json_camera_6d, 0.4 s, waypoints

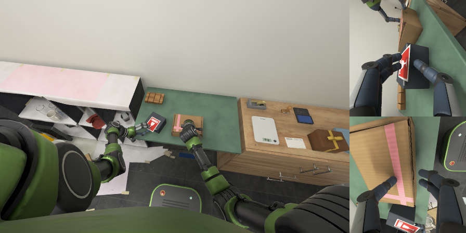R 87 101 974, 3 33 94, -12 94 -32, 45, tips 0 -32 146, 12 31 147, -12 31 147. L -189 87 1006, 92 -18 34, -13 69 71, 25, tips 0 21 145, 12 -21 146, -12 -20 147. Base. Camera 984, 0 -51 -86
{"right": {"position": [0.087, 0.101, 0.974], "rotation": [0.992, 0.105, -0.064, -0.120, 0.939, -0.323], "gripper": 0.045, "thumb": [0.000, -0.032, 0.146], "index": [0.012, 0.031, 0.147], "middle": [-0.012, 0.031, 0.147]}, "left": {"position": [-0.189, 0.087, 1.006], "rotation": [0.358, 0.705, -0.612, -0.130, 0.687, 0.714], "gripper": 0.025, "thumb": [0.000, 0.021, 0.145], "index": [0.012, -0.021, 0.146], "middle": [-0.012, -0.020, 0.147]}, "base": [0.000, 0.000, 0.000]}

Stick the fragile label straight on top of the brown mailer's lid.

{"right": {"position": [0.086, 0.111, 0.982], "rotation": [0.992, 0.105, -0.063, -0.120, 0.939, -0.321], "gripper": 0.046, "thumb": [0.000, -0.032, 0.146], "index": [0.012, 0.031, 0.147], "middle": [-0.012, 0.031, 0.147]}, "left": {"position": [-0.189, 0.087, 1.006], "rotation": [0.358, 0.705, -0.612, -0.130, 0.687, 0.714], "gripper": 0.025, "thumb": [0.000, 0.021, 0.145], "index": [0.012, -0.021, 0.146], "middle": [-0.012, -0.020, 0.147]}, "base": [0.000, 0.000, 0.000]}
